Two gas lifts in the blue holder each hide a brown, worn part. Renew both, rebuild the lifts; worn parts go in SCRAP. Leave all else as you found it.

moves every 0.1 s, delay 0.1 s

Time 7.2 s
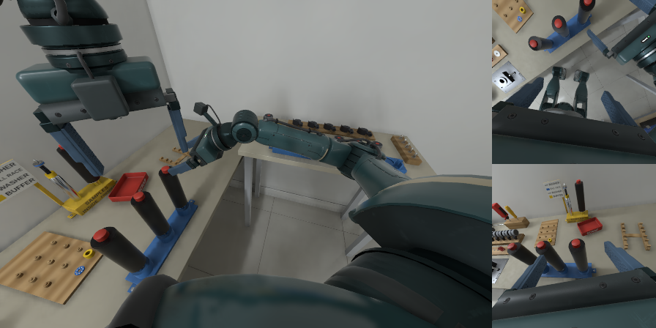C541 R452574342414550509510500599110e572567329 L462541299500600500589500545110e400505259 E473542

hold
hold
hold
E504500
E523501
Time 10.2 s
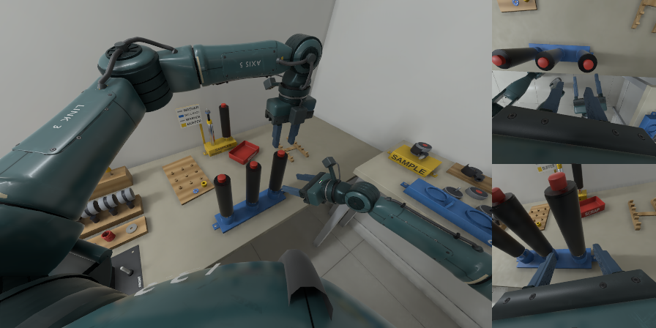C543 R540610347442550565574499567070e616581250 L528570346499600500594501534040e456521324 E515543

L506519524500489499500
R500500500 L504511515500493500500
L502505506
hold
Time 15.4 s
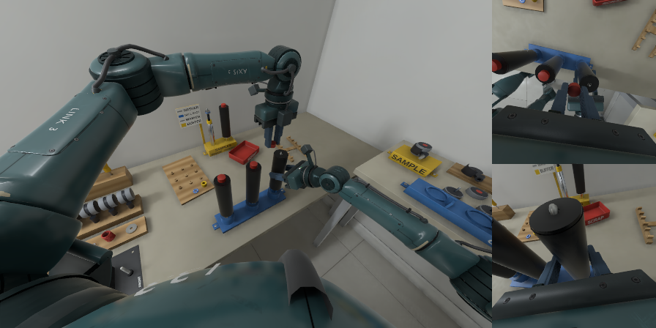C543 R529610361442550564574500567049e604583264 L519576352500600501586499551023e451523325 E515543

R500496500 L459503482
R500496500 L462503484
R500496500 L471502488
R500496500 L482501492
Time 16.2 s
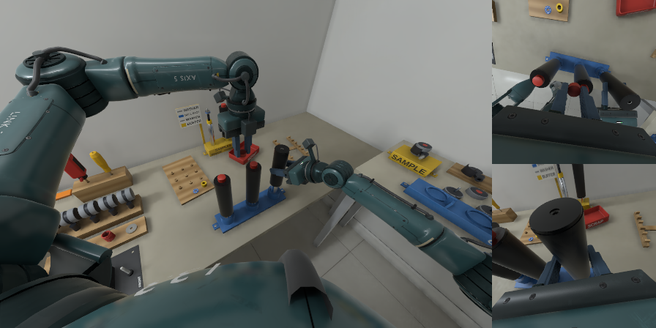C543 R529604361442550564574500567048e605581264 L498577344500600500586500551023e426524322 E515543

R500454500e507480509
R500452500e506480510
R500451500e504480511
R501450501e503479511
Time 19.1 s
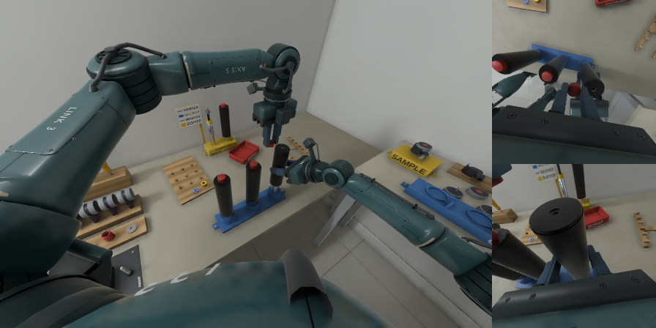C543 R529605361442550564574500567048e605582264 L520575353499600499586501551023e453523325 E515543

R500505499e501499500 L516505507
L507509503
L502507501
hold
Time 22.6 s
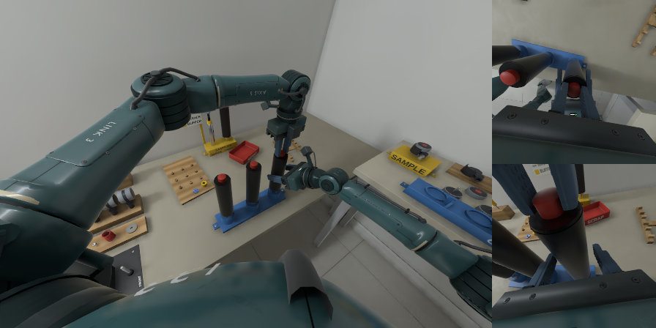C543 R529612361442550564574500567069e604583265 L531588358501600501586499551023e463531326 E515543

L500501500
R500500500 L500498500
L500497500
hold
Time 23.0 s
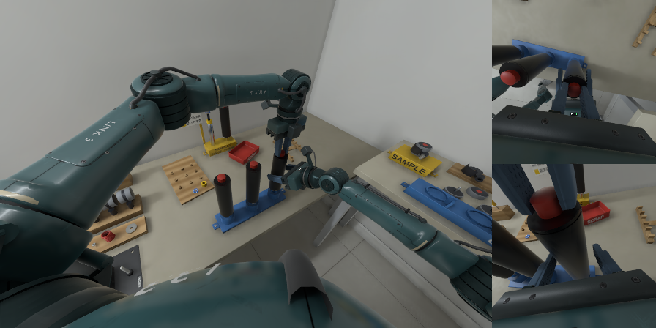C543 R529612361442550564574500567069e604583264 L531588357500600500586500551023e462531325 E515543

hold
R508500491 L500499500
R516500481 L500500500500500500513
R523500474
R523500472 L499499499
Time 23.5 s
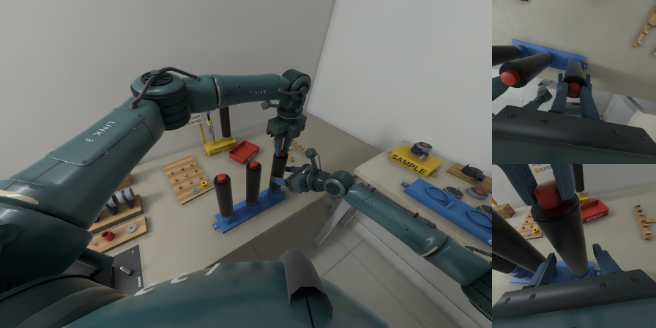C543 R532612357442550564574500567069e608583260 L531588357500600500586500551027e463531325 E515543

R512500474 L498492499
R496500477 L495485497500500500504
R478500475 L487486492
R466500474500500499500 L478491487
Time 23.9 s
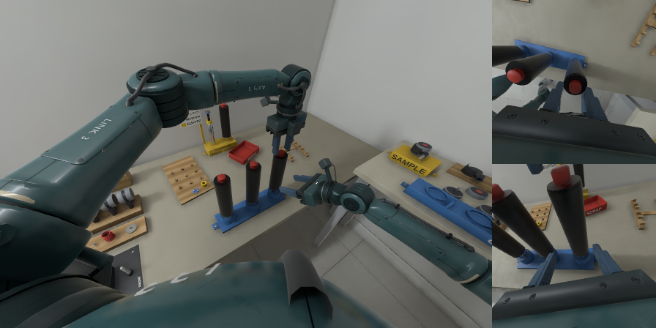C543 R537612346442550564574500567069e615582250 L530585357500600500586500551040e461529325 E515543

R460499476 L469493482e462489502
R462499481 L464495479
R471500487 L464496479
R482500493 L469497481
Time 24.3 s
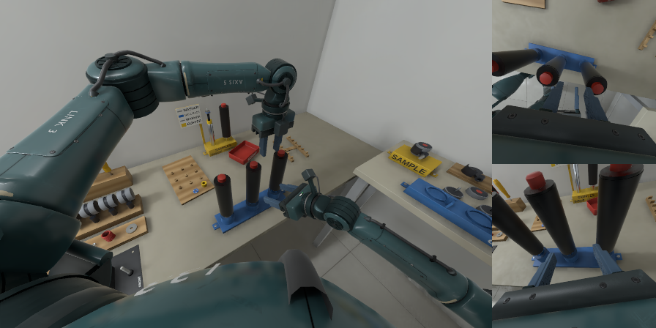C543 R524612336442550564574499567069e607592248 L520581351500600501586500551040e445525326 E515543

R492500497 L479498487
L487499492
R499501500
L499500499
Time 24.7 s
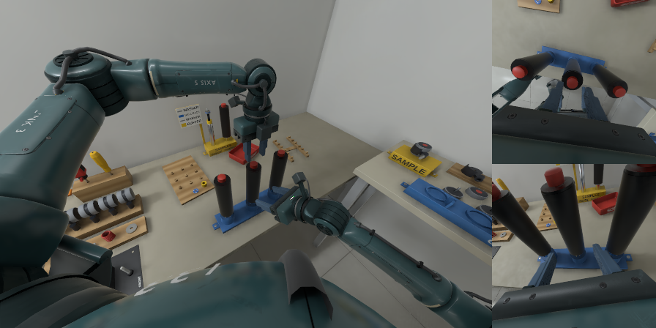C543 R517612333442550564574499567069e604595248 L507580343500600501586499551040e434524324 E515543

R500500500
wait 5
R500500499
hold
hold
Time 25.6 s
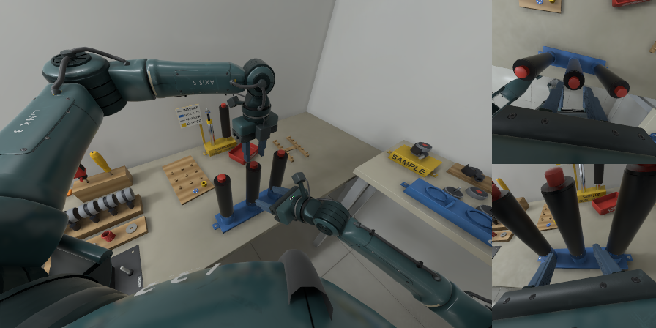C543 R517612333442550564574499567069e604595248 L507580343500600500586500551040e434524324 E515543

hold
R492500508500500500494 L500510499500500500493
R484500517 L500518499
R479500525 L500518500
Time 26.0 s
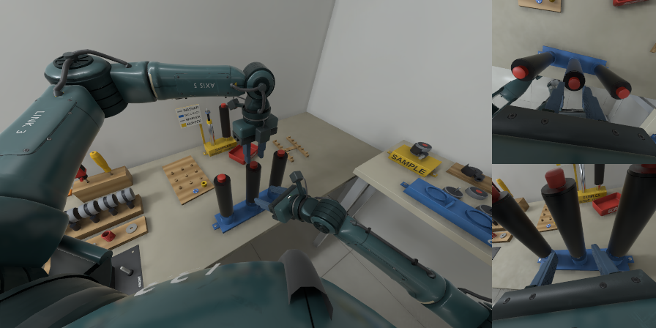C543 R514612335442550564574499567063e603595249 L507583343500600500586500551033e433524325 E515543

R478500526 L500513501
R482500520 L500510500
R489500513 L500507500
R495500506500500501500 L500506500
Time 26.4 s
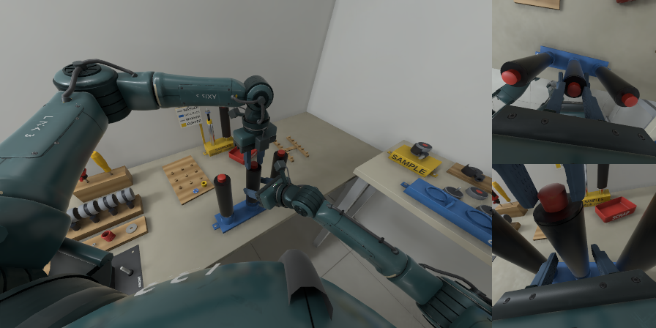C543 R506612345442550564574499567063e594596259 L507588343500600500586500551033e434527325 E515543

L500505500
R500500500 L500503499
hold
L500503500
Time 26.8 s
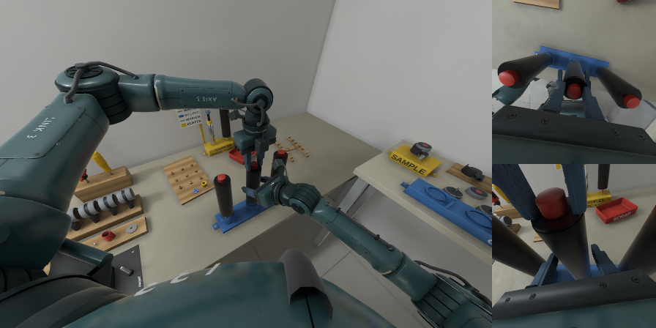C543 R505612346441550564574500567063e592596260 L507590343500600501586500551033e434528325 E515543

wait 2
R500500501500500500495 L500499500
R501500501500500500490 L500496500499500500496
L500496500
R500500500
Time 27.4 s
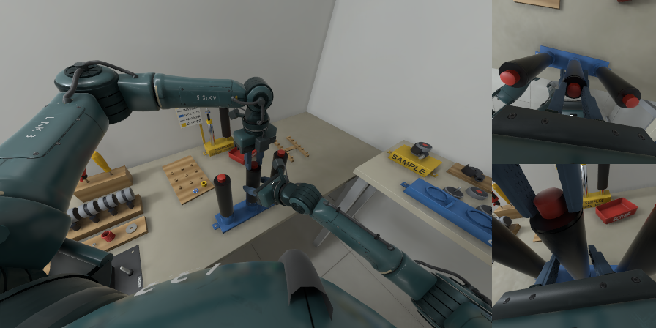C543 R505612346441550564574500567054e592596260 L507589343500600500586500551029e434528325 E515543

L500499500
R500500500500500500460 L500499500500500500471
R500500500500500500460
R500500500500500500490 L500500500
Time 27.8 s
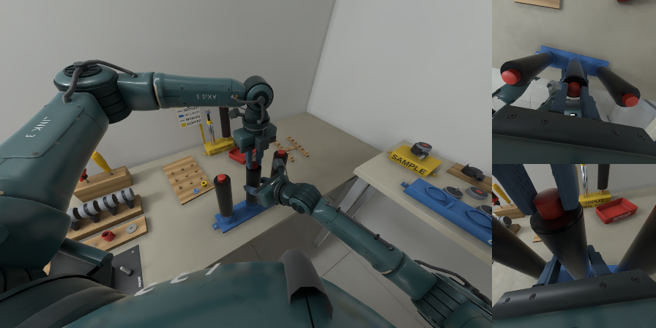C543 R505612346441550564574500567049e592596260 L507588343500600500586500551024e434528325 E515543

R500500500500500500490
R500501500500500500490 L500498500
R500504500 L500496500
R500505500 L500492500
R501506499 L500489500
L500489500
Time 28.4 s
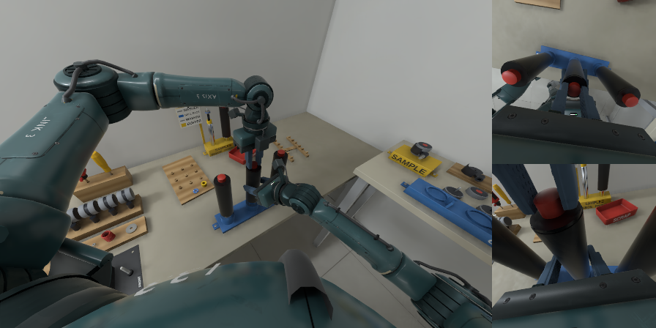C543 R505612346441549564574500568049e592596260 L507587343500600500586500551023e434527325 E515543

L500491501
R501503500 L500488500
R501499500 L499483500
R501496500 L495482498
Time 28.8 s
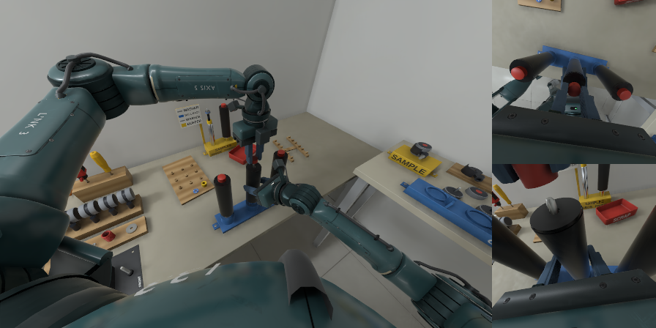C543 R505612346441549564574500568049e592596260 L507583343500600500586500551023e434525325 E515543

R500495500 L487485495
R500494500 L478491491
R500494500 L468498486e466496490
R500496500500500500500 L461502483
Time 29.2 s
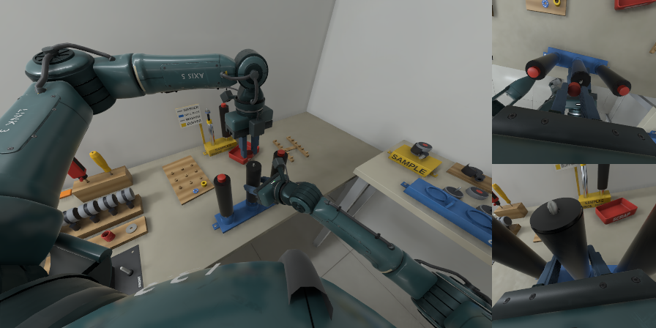C543 R505611346442550564574500567049e592596260 L502576341500600500586500551023e428522323 E515543

R500496500 L457502482
R500496500 L459502483
R500496500 L464502485
R500496500 L472502488
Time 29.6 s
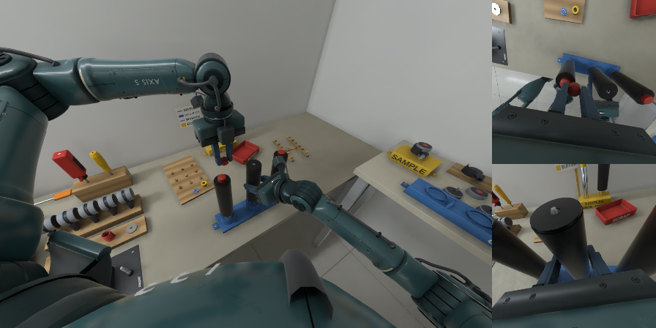C543 R505610346442550564574500567049e592595261 L484576333500600500586500551023e410523316 E515543

R500496500 L482501492
R500491500 L491501496
R500483500 L497501498
R500471500
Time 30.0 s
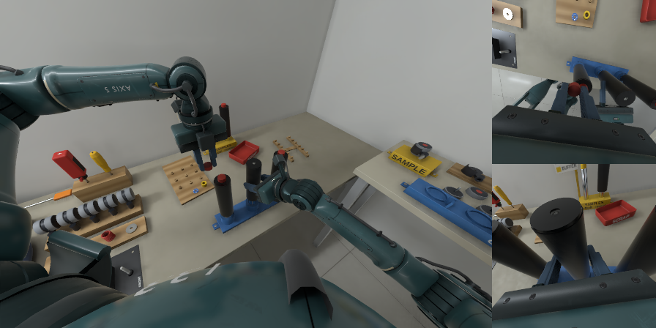C543 R505608346442550564574500567049e592595261 L475577330500600500586500551023e402525311 E515543

R500461500 L499500500
R500454500
R500451500e503480519
R500451500e502478520
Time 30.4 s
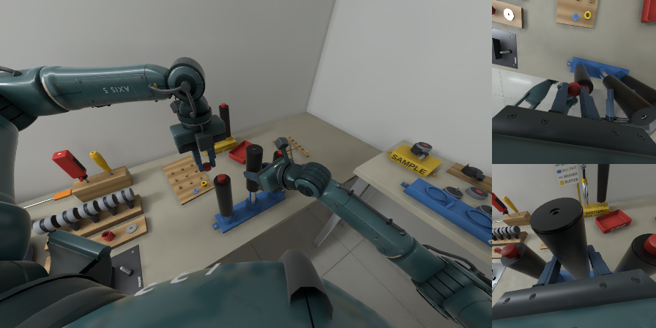C543 R505592346442550564574500567049e593590267 L475577330500600500586500551023e401525311 E515543

R500451501e500478520
R500453500e498478519
R500458500e498480516
R500468500e497484512
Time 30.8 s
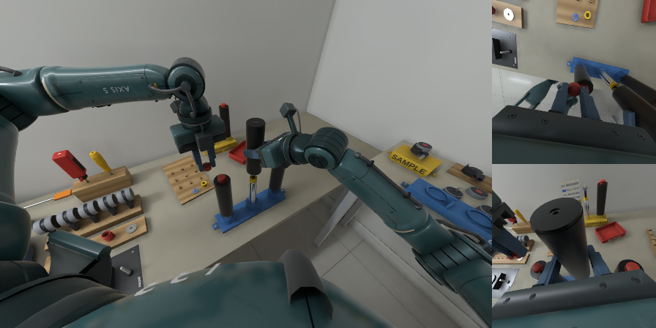C543 R505571346442551564574500568049e593580276 L475577330500600500586500551023e401525311 E515543

R500479500e498489508
R500489501e499494504
R500495501e500498502
hold
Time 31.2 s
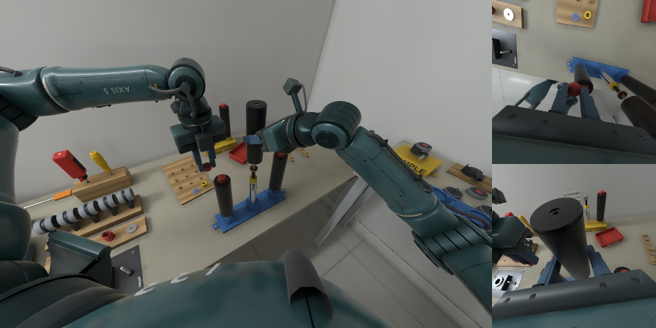C543 R505561346442550564574500568049e592575280 L475577330500600500586500551023e401525311 E515543

hold
hold
hold
R512499500 L505501510500504500500
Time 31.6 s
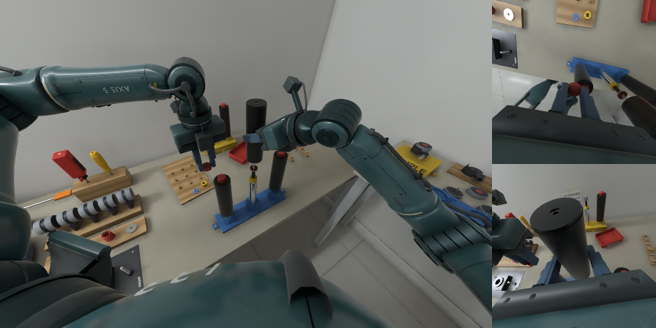C543 R505561346442550564574500568049e592574280 L475577330500600500586500551023e401525311 E515543

R526499500 L511504521500509500500
R540499501 L515511528500514500500
R548499502 L516519532501517500500e522504514
R552499502 L515528531501518500500
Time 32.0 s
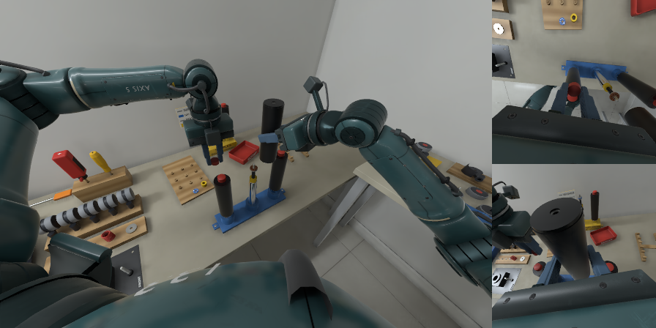C543 R518561346441550564574500568049e599574275 L480581339500600499593500536023e406526314 E515543

R553500502 L514535529501518500500
R552499502 L512540527501519500500
R552499502 L512542525500519499500
R551499502 L512544525500519499500
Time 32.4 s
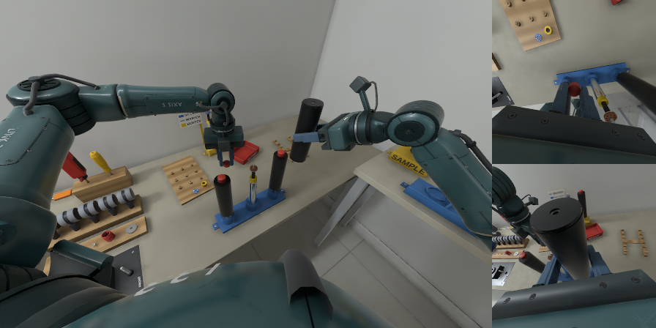C543 R541561347441550564574500568049e612573263 L486596352500600500600501509023e416532320 E515543

R548499501 L512545525501519500500
R537499501 L511544523501519500500
R525499501 L510544521501519500500
R511499500 L507546517501518500500
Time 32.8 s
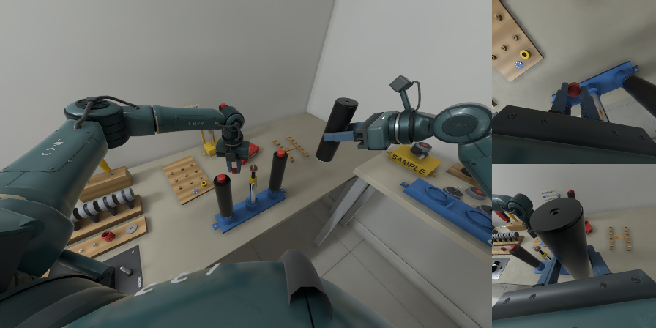C543 R560560348441550564574500568049e620571254 L491616362500600499598500480023e426542324 E515543

R503499500 L505548511501518500500
L502548506501517500500
L500544502500514500500
L500532500500508499500
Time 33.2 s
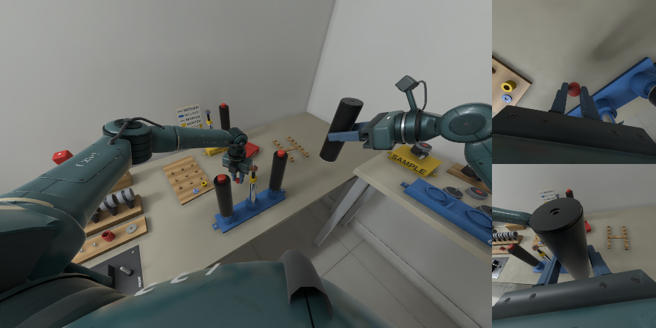C543 R561561348442550564574500567049e621570253 L493637367499600500590500456023e436553325 E515543

L500519499
R500499499 L500512500501501500500
L500511500
L500512500
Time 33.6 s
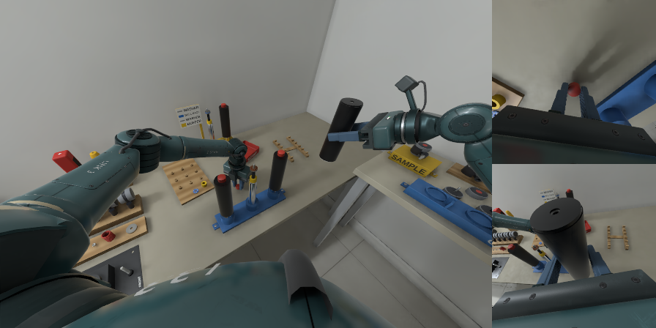C543 R561561348442550564574500568049e621570253 L493645367500600500587500451023e439559324 E515543

L500511499
L499506499
hold
hold
L500502500499500500510
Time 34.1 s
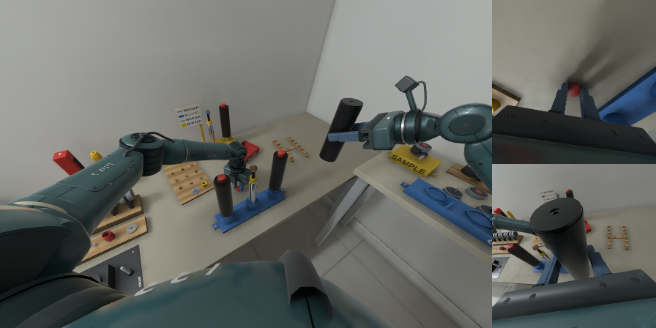C543 R561561348441550564574500568049e621570253 L493648367500600501587500451023e440561324 E515543

L500501500499500500513
L500500500500500500500
hold
hold
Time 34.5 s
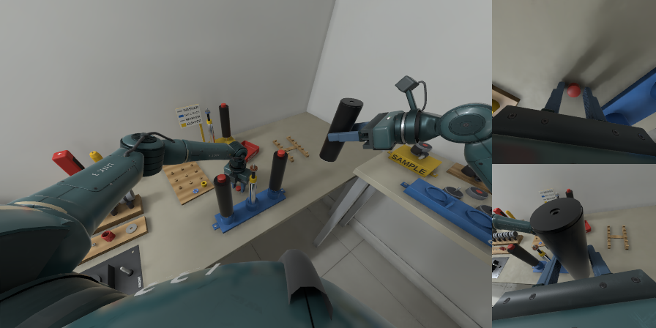C543 R561561348442550564574500568049e621570253 L493648367500600500587500451036e440561323 E515543

L499498500
L499488500
L500477500500499500500
L501469500500495500500e492480504
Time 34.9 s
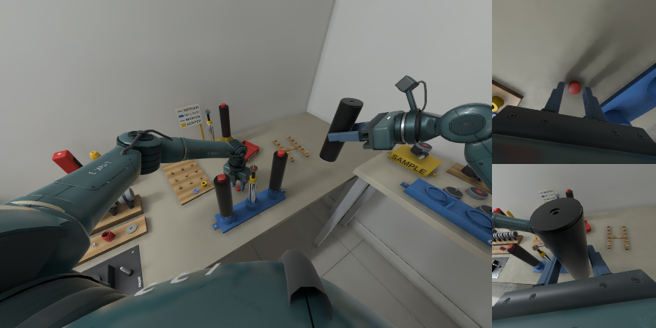C543 R561561348441550564574500568049e621570253 L493646367500600500587500451036e439560324 E515543

L501465499500490500500e491477504
L501462498500486500500
L502460497500483500500
L504459495500482500500
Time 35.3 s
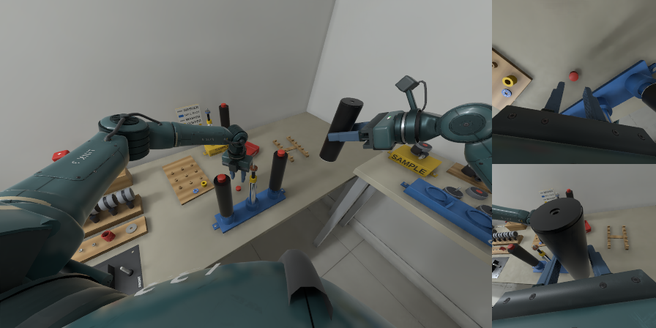C543 R561561348441550564574500568049e621570253 L493629366500600500594500466036e435551325 E515543

L505461491499483500500
L507462488499483500500
L509461486500482500500
L509462486500482500500
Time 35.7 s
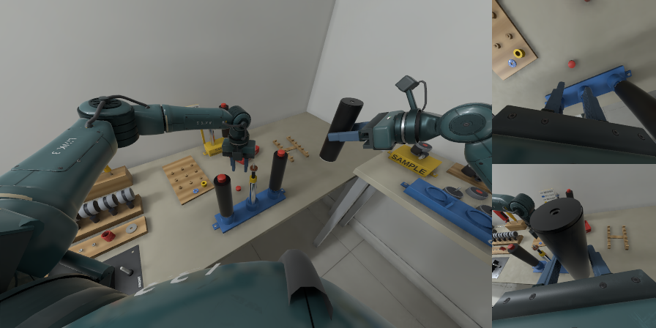C543 R561561348441550564574500568049e621570253 L496612362500600500600500492036e432542325 E515543

L509462485500482500500
L509462485500483500500
L509462484500483500500
L510465483499482500500
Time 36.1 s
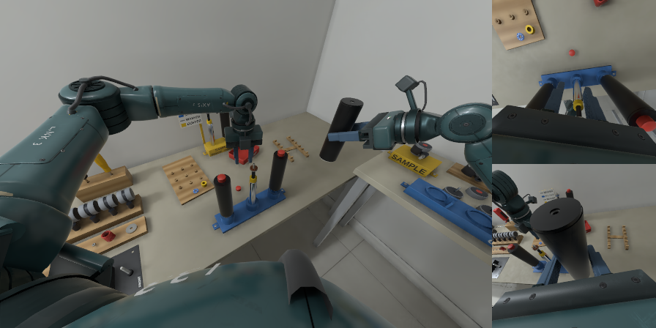C543 R561561348441550564574500568049e621570253 L500595356500600500598500519036e430534325 E515543

L511469481499482500500e505482499
L512476480500484500500e505485499
L512484480500486500500e505488499
L510492484500490500500
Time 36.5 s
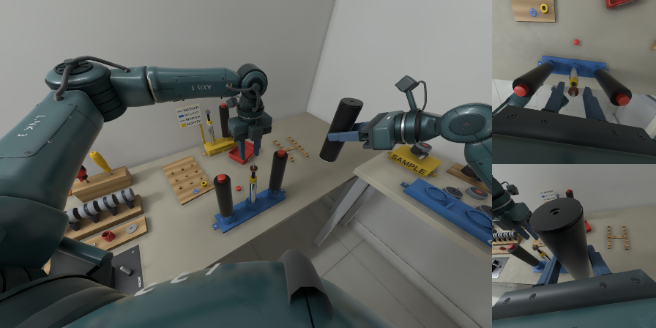C543 R561561348441550564574500568049e621570253 L504583348500600500591500541036e432527325 E515543

L507497489500494500500
L503499494
hold
hold
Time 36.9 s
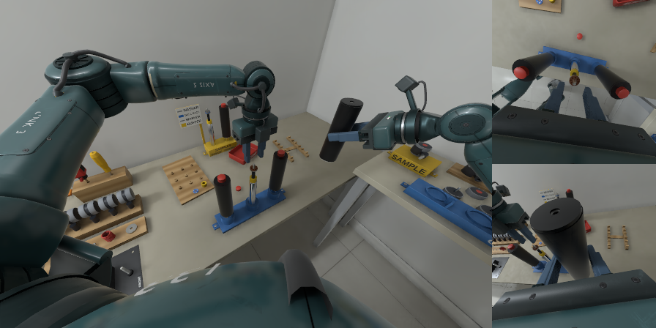C543 R561561348441550564574500568049e621570253 L507581343500600500586500550036e434524325 E515543

hold
hold
L501508500
L501516500
L501520500
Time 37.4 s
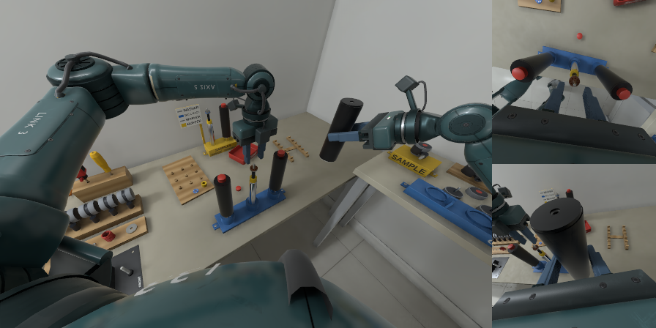C543 R561561348442550564574500568049e621570253 L507584343500600500586500550036e434525325 E515543

L501519500
L500515500
L500510500
L500505500
